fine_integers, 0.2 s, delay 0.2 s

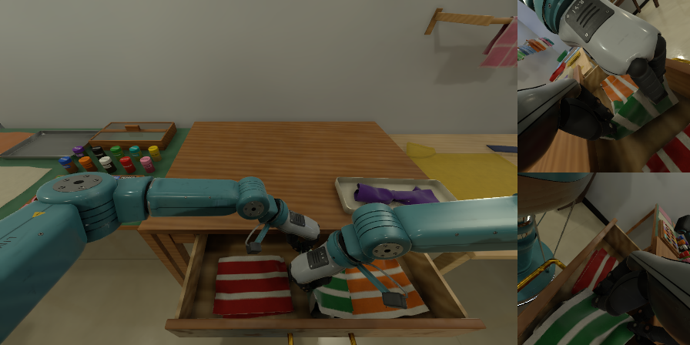R 328 -112 825, -1 -12 -99, 1 99 -12, 0, tips 14 35 124, 21 49 125, 5 50 125. L 418 -114 826, 0 -14 -99, 1 99 -14, 0, tips 16 -37 125, 22 -51 126, 5 -50 125. Base. Head 0 42. Camera 177 0 1307, 74 0 -67, 0 -100 0
32775,-11193,82515,-178,-31317,1831,0,1437,3534,12442,2098,4877,12515,543,4987,12545,41769,-11441,82572,-178,-31332,2131,0,1607,-3672,12519,2246,-5052,12574,532,-5006,12525,0,0,0,10,7343

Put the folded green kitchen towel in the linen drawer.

32783,-8382,80065,-180,-31304,2015,0,1850,6602,11085,1815,2856,11542,504,3941,11962,41809,-8526,79988,-175,-31315,2393,0,1847,-7021,10951,1804,-2900,11490,529,-4040,12045,1,0,0,10,7348
